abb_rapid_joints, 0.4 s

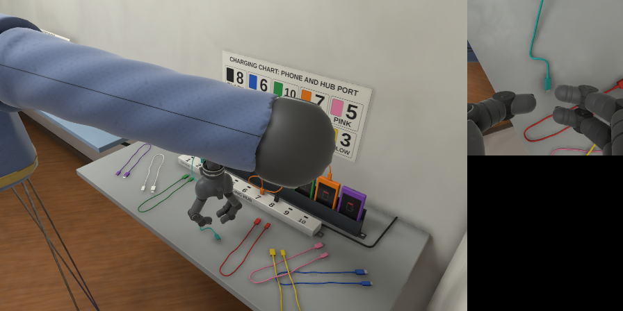R joints 76 62 -106 123 -70 -21 166, 529 -357 927, 0 -1 -100, 95 -31 0, 20, tips 0 -22 158, 15 20 160, -15 20 160. Torso joints 912. Base. Camera 38 -950 1661, 58 61 -54, 73 -69 1
MoveAbsJ [76.1,61.8,-105.5,122.5,-69.9,-20.8,166.3], vmax, fine, tool0;
g_MoveTo 20.3;
Set_thumb [0.0,-22.3,158.4];
Set_index [15.2,20.5,159.8];
Set_middle [-15.2,20.4,160.1];
Set_torso [912.5];
Set_base [0.0,0.0,0.0];

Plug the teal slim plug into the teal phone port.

MoveAbsJ [73.8,58.6,-107.9,118.7,-66.9,-23.6,163.5], vmax, fine, tool0;
g_MoveTo 27.0;
Set_thumb [0.0,-25.6,158.3];
Set_index [15.2,24.1,159.7];
Set_middle [-15.2,23.9,160.1];
